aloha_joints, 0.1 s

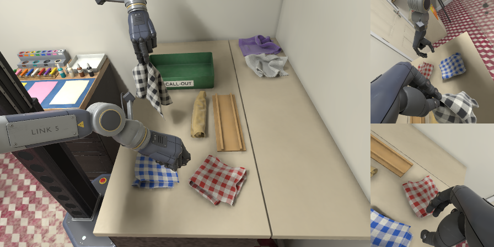R joints 65 75 -114 96 45 -38 53, 512 -251 127, -1 10 -99, 100 6 -1, 32, tips 15 23 125, 24 70 126, 6 70 125, -10 41 66, -22 40 59. L joints 44 84 -88 108 93 -58 -14, 413 41 282, 0 0 -100, -25 97 0, 0, tips 13 -39 125, 23 -46 124, 3 -48 125, -10 -43 56, -22 -42 51. Torso joints 807. Base. Camera 602 -631 641, -8 71 -70, 100 4 -7
[0.771, 1.458, -1.538, 1.887, 1.617, -1.005, -0.248, 0.00, 0.013, -0.039, 0.125, 0.023, -0.046, 0.124, 0.003, -0.048, 0.125, -0.010, -0.043, 0.056, -0.022, -0.042, 0.051, 1.130, 1.315, -1.984, 1.680, 0.791, -0.660, 0.927, 0.34, 0.015, 0.023, 0.125, 0.024, 0.070, 0.126, 0.006, 0.070, 0.125, -0.010, 0.041, 0.066, -0.022, 0.040, 0.059, 0.807, 0.000, 0.000, 0.000]

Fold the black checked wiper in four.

[0.771, 1.458, -1.537, 1.887, 1.617, -1.005, -0.247, 0.00, 0.017, -0.060, 0.117, 0.021, -0.041, 0.121, 0.005, -0.038, 0.120, -0.011, -0.044, 0.056, -0.021, -0.042, 0.051, 1.130, 1.315, -1.984, 1.681, 0.791, -0.661, 0.927, 0.33, 0.015, 0.022, 0.124, 0.024, 0.070, 0.126, 0.006, 0.071, 0.126, -0.010, 0.041, 0.066, -0.021, 0.040, 0.059, 0.807, 0.000, 0.000, 0.000]
